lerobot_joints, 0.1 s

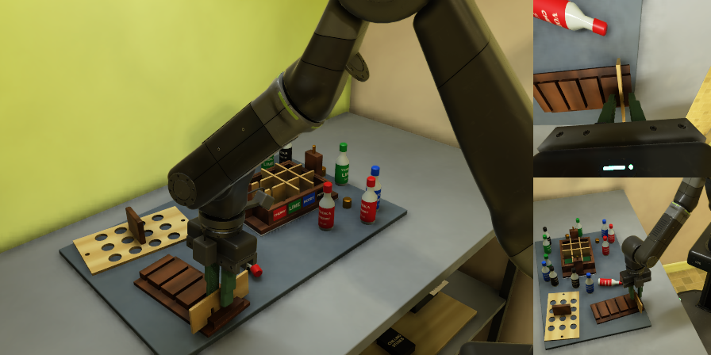R joints 18 46 86 9 46 103, 534 -192 61, 7 10 -99, -80 60 0, 22. Torso joints 507. Base. Camera 396 431 621, 8 -87 -48, -100 -8 -2
{"j1.pos": 17.6, "j2.pos": 46.0, "j3.pos": 86.5, "j4.pos": 9.0, "j5.pos": 45.6, "j6.pos": 103.2, "grip.pos": 20, "t1.pos": 506.7, "forward.pos": 0.0, "left.pos": 0.0, "turn_left.pos": 0.0}

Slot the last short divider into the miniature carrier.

{"j1.pos": 17.7, "j2.pos": 46.1, "j3.pos": 86.3, "j4.pos": 9.0, "j5.pos": 45.8, "j6.pos": 103.1, "grip.pos": 0, "t1.pos": 506.7, "forward.pos": 0.0, "left.pos": 0.1, "turn_left.pos": 0.0}
